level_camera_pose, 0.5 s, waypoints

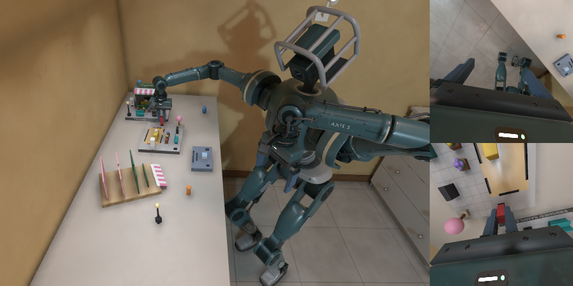R -230 786 1225, 1 100 0, -100 1 1, 15. L 204 514 547, 0 100 0, -53 0 85, 110. Base. Camera 1624, 5 60 80, 100 -7 0
R443697556501600500400501501015 L551628387500600500447500585110 B500500500

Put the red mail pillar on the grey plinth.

R442698556500600500400500500008
